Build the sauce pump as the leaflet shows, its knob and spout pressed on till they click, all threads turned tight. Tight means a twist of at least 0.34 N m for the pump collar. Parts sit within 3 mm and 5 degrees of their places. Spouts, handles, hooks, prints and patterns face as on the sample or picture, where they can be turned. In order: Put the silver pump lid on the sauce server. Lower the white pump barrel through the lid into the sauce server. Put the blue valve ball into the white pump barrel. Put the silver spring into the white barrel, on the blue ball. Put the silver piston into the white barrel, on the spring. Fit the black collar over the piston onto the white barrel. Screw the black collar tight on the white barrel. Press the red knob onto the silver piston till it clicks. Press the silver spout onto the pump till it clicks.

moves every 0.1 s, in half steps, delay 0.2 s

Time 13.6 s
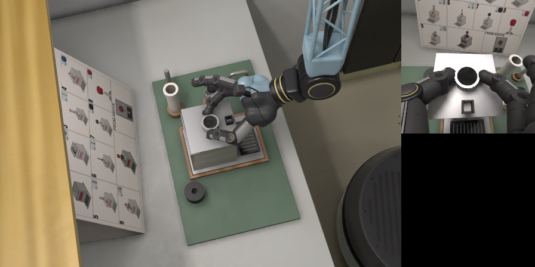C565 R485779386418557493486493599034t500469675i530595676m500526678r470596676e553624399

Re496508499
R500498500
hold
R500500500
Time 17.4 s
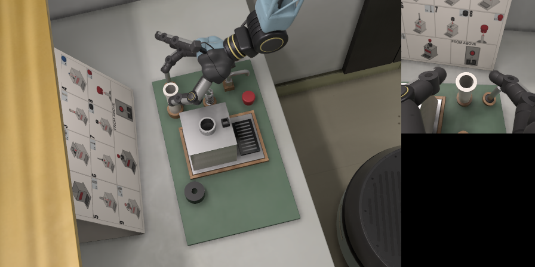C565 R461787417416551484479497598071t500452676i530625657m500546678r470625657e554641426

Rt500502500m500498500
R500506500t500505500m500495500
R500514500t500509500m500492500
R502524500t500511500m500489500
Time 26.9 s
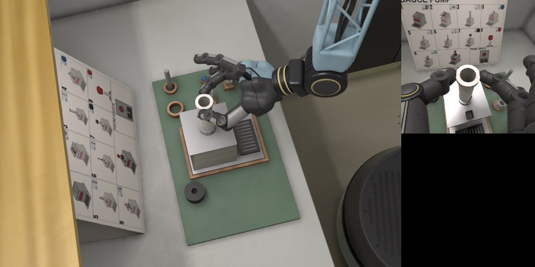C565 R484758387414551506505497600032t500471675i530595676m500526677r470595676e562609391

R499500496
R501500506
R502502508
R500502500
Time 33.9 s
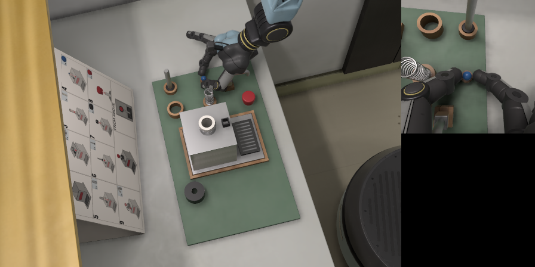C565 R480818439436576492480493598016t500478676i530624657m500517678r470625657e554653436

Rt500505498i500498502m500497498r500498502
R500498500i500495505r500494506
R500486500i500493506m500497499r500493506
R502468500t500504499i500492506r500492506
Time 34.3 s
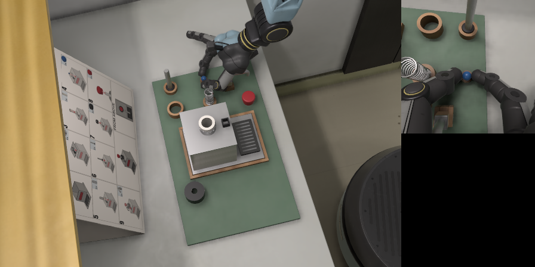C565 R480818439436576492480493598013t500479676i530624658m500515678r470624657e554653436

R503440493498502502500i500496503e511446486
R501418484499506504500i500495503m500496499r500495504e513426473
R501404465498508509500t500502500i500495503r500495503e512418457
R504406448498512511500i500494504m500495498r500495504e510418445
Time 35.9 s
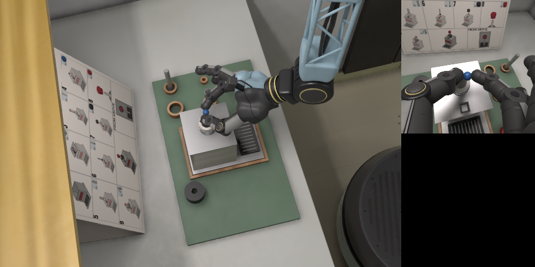C565 R484777389420559508506495600011t500481676i530596676m500515678r470596676e554620390

R500514500t500502499i500510495r500510495
Ri500510495r500510495
Rt500503499i500507496r500507496
hold
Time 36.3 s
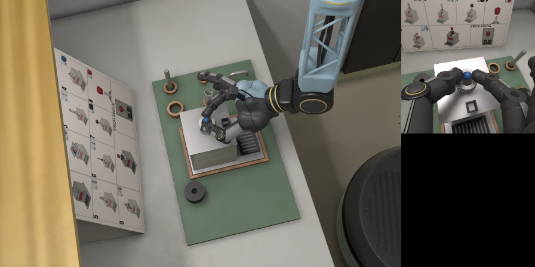C565 R484781388420559508506495600012t500480676i530603672m500515678r470603672e551625388

Rt500502500m500497499
R500500502500500502500t500501500i500499500m500499500r500499500
Rt500499500i500498501m500501500r500498501
R500500500500500502500
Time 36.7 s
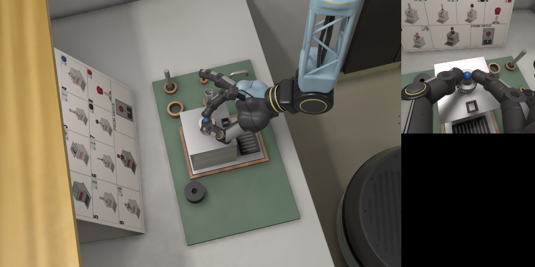C565 R484781388420559508506495600012t500480676i530608669m500515678r470608669e551625388

R500500500t500499500m500501500
Rt500498500m500501500
Rt500497500m500503500
R500496500t500493500i500506497m500508500r500506497
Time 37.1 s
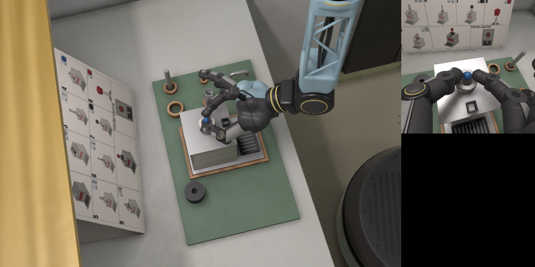C565 R484781388419558508506495600015t500479676i530606670m500517678r470606670e551626388

R500490500t500491500i500511493m500510500r500511492
R500484500t500489500i500514490m500512500r500514490
R501478504t500488500i500511491m500512500r500511491
R500472518500498500500t500488500i500508493m500512500r500508493
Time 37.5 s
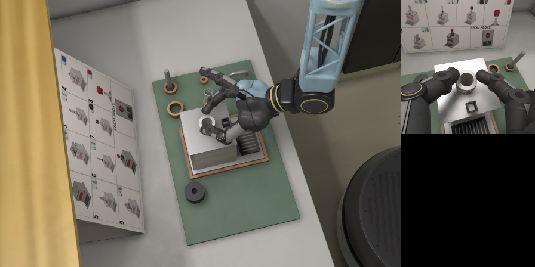C565 R484780388419558508506494600029t500472676i530614666m500525678r470613666e551625388

R500470541500494500500t500492500i500505496r500505496e521472533
R500478573498486502500e519484568
R501492598499480504500
R501516610499476504500
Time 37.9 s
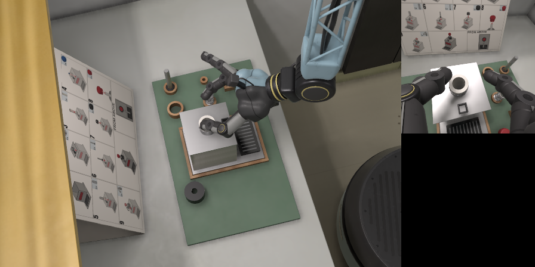C565 R484774393418558506503494600053t500460676i530624657m500537678r470624657e554620391

R502536606499476504500
R503564587497476505500
R501584567497476505500e486592594
R501596545496478503500e479604571
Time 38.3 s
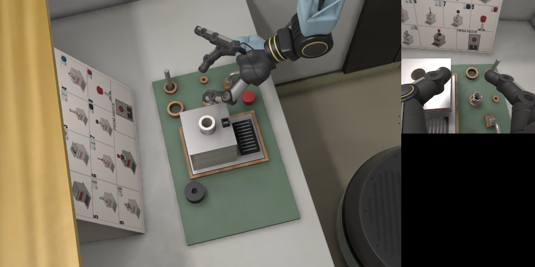C565 R484778414417555492487494599055t500460676i530624657m500538678r470625657e557624412

R501594524498480502500
R502572510
R501546504500496500500
R500520500
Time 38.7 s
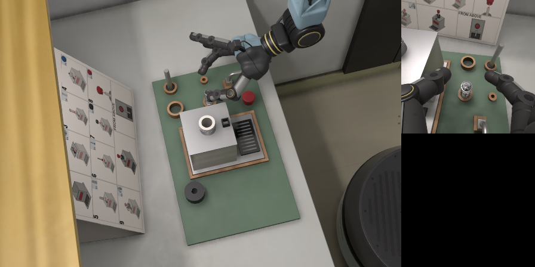C565 R484797422418554479472495596055t500460676i530624657m500538678r470625657e553643428

hold
hold
hold
R500506500t500505500m500496500
R500514500t500508500m500492500
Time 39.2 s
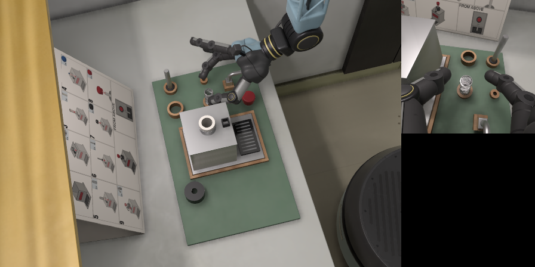C565 R484801422418554478472496596055t500460676i530624657m500538678r470625657e552649430

R500526500t500511500m500489500
R500530500t500512500m500488500
R500528500t500512500m500488500
R502520500t500512499m500488499
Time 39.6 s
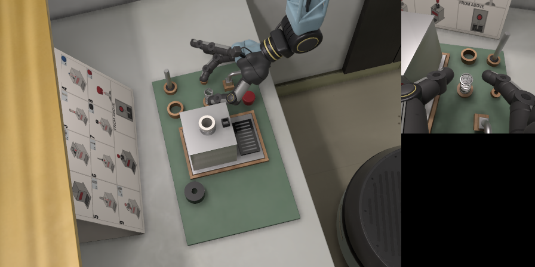C565 R484804422418554479472496596043t500466676i530624657m500532678r470625657e551652430

R500510500t500504499m500495499
Rt500507498i500497502m500490497r500497502
Rt500510496i500494505m500485494r500493506
Rt500512495i500492507m500483493r500493506
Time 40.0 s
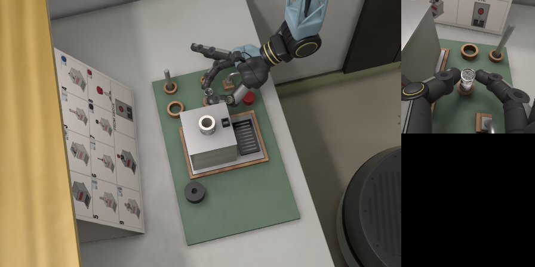C565 R484808422418554478472496596020t500477676i530624657m500520678r470625657e550656431

R502498500t500512496i500492506m500483494r500492506
R500488500i500492506r500492506
R500472500i500492506r500492506
R500446498i500492505r500492505e510452488
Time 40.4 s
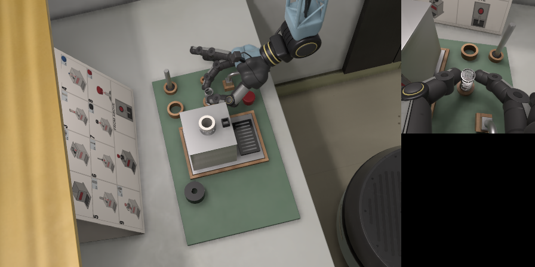C565 R484808422418554479472496596018t500478675i530617664m500519677r470617663e550656431

R501424494i500492505m500483493r500492505e517430484
R499408484r500493504e522414477
R499402472500502500500i500494503r500492504e527408470
R500406457498510500500i500494503r500493504e521410451
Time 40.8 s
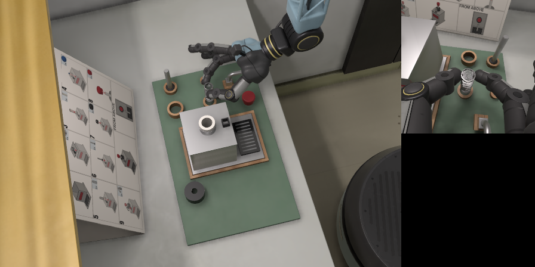C565 R484799421418554479472496596018t500478676i530606671m500519678r470607670e553647429

R501414441498518500500
R498424425500524502500i500495502r500495502
R498432415500528502500i500495502r500497501
R499442409500530502500
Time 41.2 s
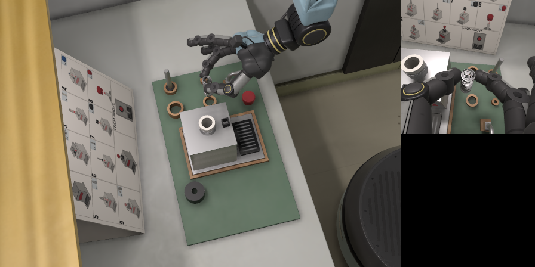C565 R484780414417553484479496598018t500478676i530600674m500519678r470600674e557628420

R498450409500528502500i500497501r500498501e503456387
R499464421500522502500
R498478437502516500500
R499496464
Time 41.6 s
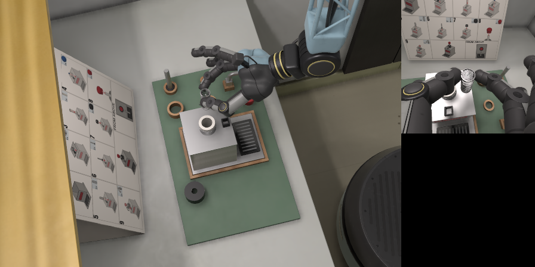C565 R484767396415552500498496600018t500478676i530596676m500519678r470596676e558616399

R499510484
R499512496
hold
hold
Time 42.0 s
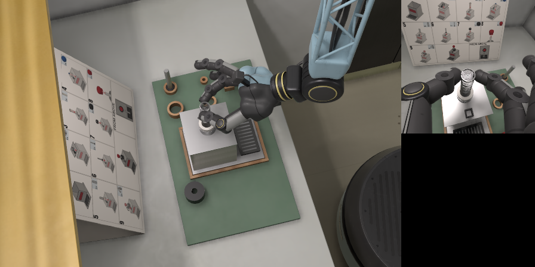C565 R484765387415552507505496600018t500478676i530594676m500519678r470595676e558614389

hold
R500508502
R500516502
R500516502
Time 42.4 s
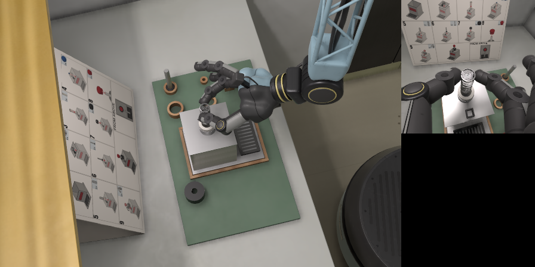C565 R484766387415552507505496600018t500478676i530594676m500519678r470595676e558615389

R500512500
R500510500
R500510500
hold
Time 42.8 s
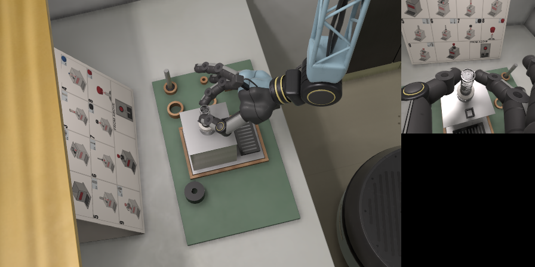C565 R484768387415552507505495600018t500478676i530594676m500519678r470595676e556617389

R500504500
R500506500
R500506500
R500506500
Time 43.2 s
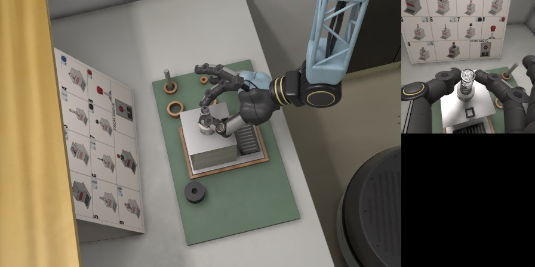C565 R484770387415552507505496600018t500478676i530594676m500519677r470595676e555619390

hold
R500506500500500500500
hold
hold
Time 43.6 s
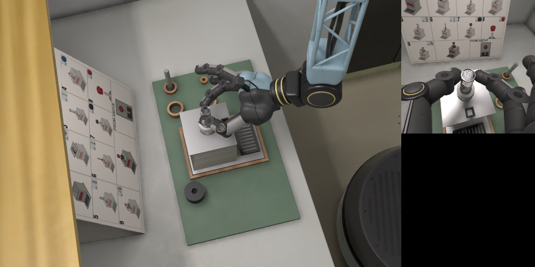C565 R484770387415552507505496600018t500478676i530594676m500519677r470595676e555619390

R498516500
R500528500
R500542500
R500556500
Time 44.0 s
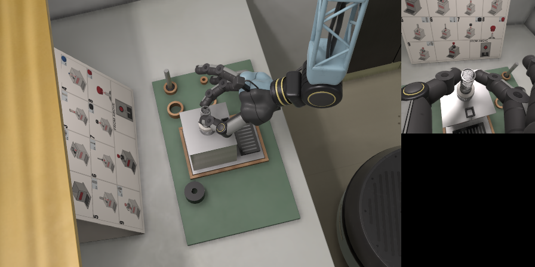C565 R484770388415552507505496600017t500478675i530594676m500519677r470595676e554620390

R496556499
R490544500
hold
R494520501
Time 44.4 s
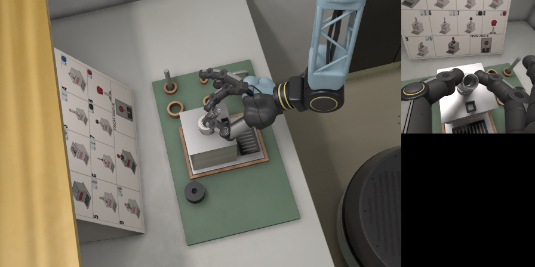C565 R486776388415551507505496600013t500481674i530594676m500518676r470595676e551626391

hold
hold
R496516501e495508493
R496510501
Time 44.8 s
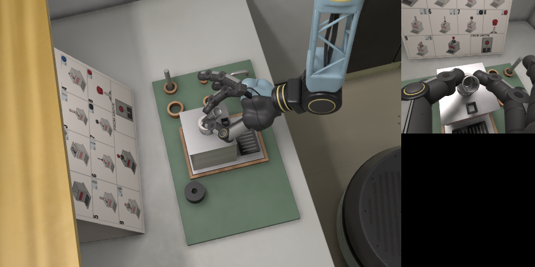C565 R485777387414551507505495600012t500482673i530594676m500518675r470595676e550626391

R498506500
R498500500499500496500
R496498499500500488500
R492496500500500478500
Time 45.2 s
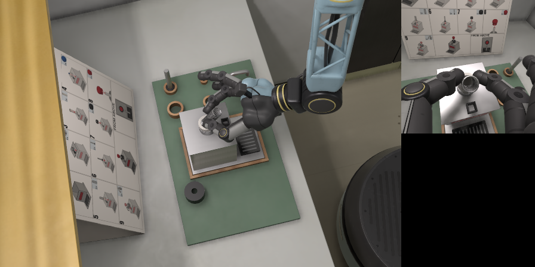C565 R485777387415552507505495600013t500482674i530594676m500518676r470595676e551626390

R489496498501500471500
R490492500502500467500t500508497m500488496
R488494500501500465500t500510497m500487496
R487496498501500465500
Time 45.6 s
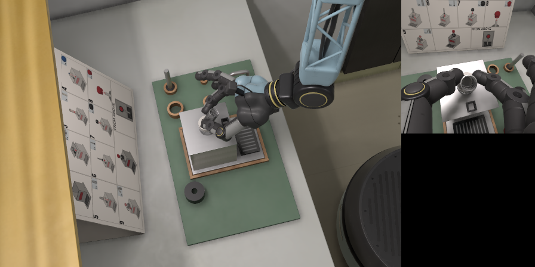C565 R484776387422562507504495600013t500480675i530594676m500516676r470595676e555619389

R485498499500500467500m500486495
R486500501501500471500m500485494
R490502500500500480500
R496504499502500487500t500508497m500487495
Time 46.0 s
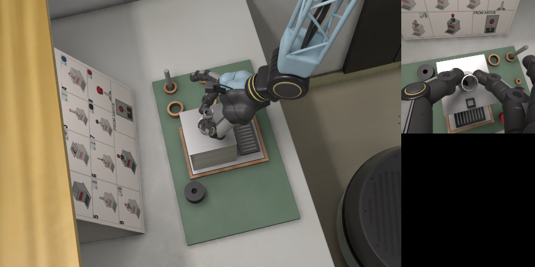C565 R482776387439579507503494600013t500481675i530594676m500517677r470595676e560611384

R498502500501500494500t500507497m500489496
Rt500503499m500494499
R500500502i500501500r500501499
Ri500502499r500502499
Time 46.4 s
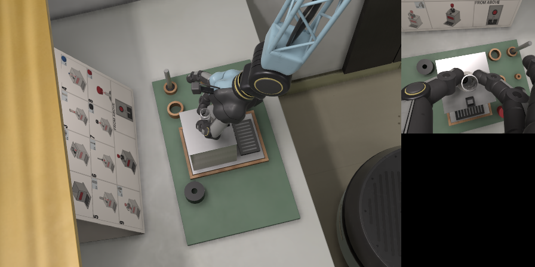C565 R480777387447585507502493600013t500481675i530594676m500517677r470595676e560610381

Ri500502499
hold
R500504500
R500510500
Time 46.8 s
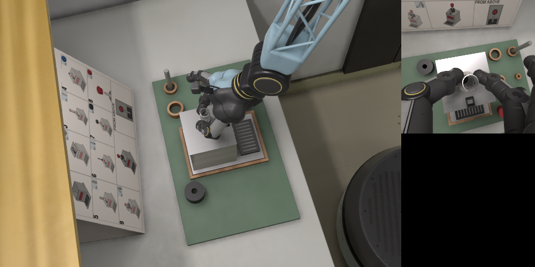C565 R480777387447585507502493600014t500481675i530596675m500518678r470596676e560610381

R500514500
R502514500
R502510500i500501500m500493497r500501499
R502506500
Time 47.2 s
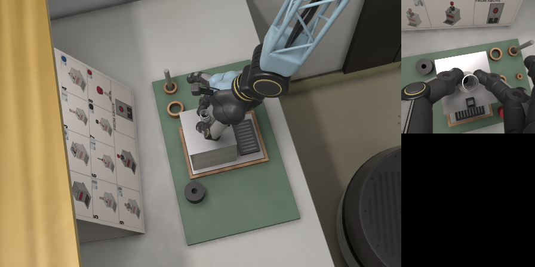C565 R480779387447585507502493600014t500481675i530596675m500518678r470596676e559612381

hold
hold
hold
Rt500502499m500497499
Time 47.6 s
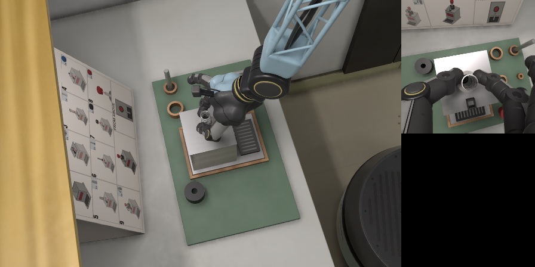C565 R481780387447585507502493600014t500480675i530598675m500518677r470597675e558613381

R500500500500500502500t500501500m500499500
Rt500499500m500501500
hold
Rt500499500m500501500
Rt500498500m500501500
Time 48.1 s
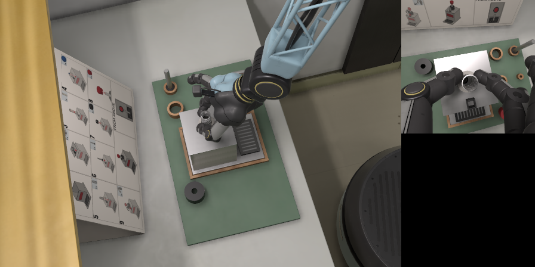C565 R481780387447584507502493600016t500479676i530597675m500519678r470597675e558613381

R500496500t500494500i500502499m500505500r500502499
R500490500t500491500i500514492m500508500r500513493
R500484500t500488500i500519489m500511500r500520488
R500476502i500519488m500509500r500519488
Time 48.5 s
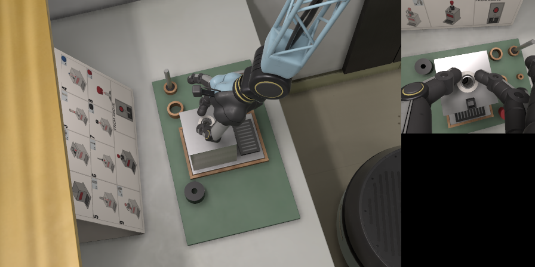C565 R481779387447584507502493600022t500476676i530598675m500522678r470598674e558613381

R497464507i500514489m500506500r500515489
R491458518500502502500t500497500i500509492r500509493
R479470541500504510500r500506495
R468490565500508518500i500504497
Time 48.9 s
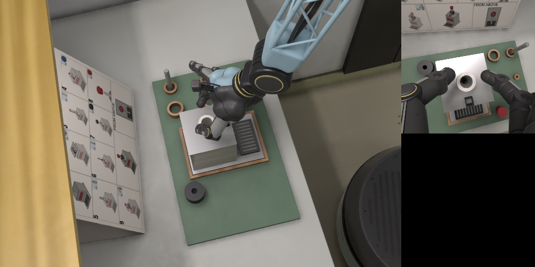C565 R480774388446584507503493600042t500466676i530619662m500532678r470620661e561609381

R458514588500510522500e478536563
R453526595501512526500r500501499
R453534595502514530500
R453540595502514530500
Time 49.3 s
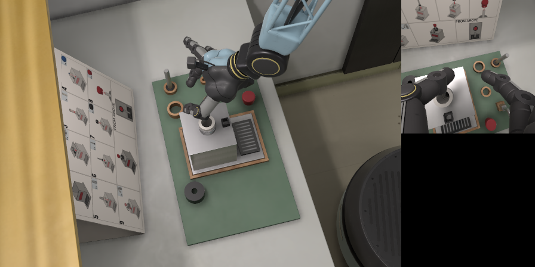C565 R473772402437577511509493599044t500465676i530625657m500532678r470624657e561610390

R455546594504514530500
R456550590504512530500
R460556577503512528500
R466560568505510524500e464598534
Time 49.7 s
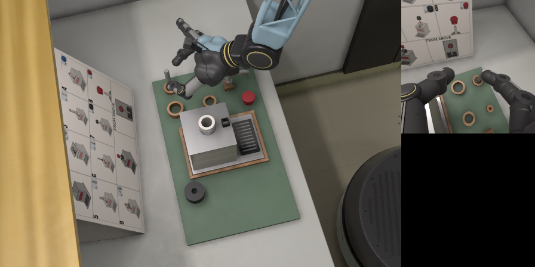C565 R463780421425563519520494598044t500465676i530625657m500532678r470624657e554625403

R480554543503506516500
R493540518
R500522502
hold
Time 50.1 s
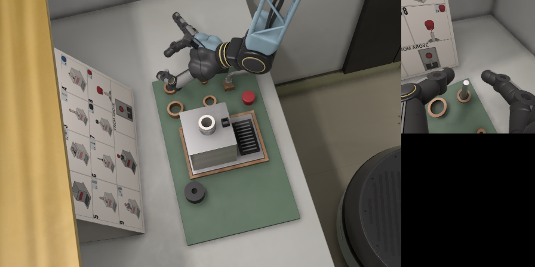C565 R457791433418552524526495597044t500465676i530625657m500532678r470624657e547643411

hold
hold
R500506500t500501500m500499500
R498518500t500505500m500495500
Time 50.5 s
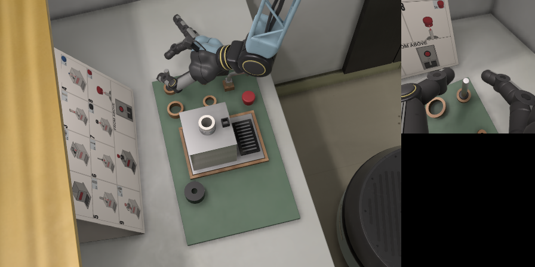C565 R457793433418551524526495596044t500465676i530625657m500532678r470624657e546646412

R498530498
R500536498m500495500
R502532500t500505500m500495500
R500522500t500505500m500496500
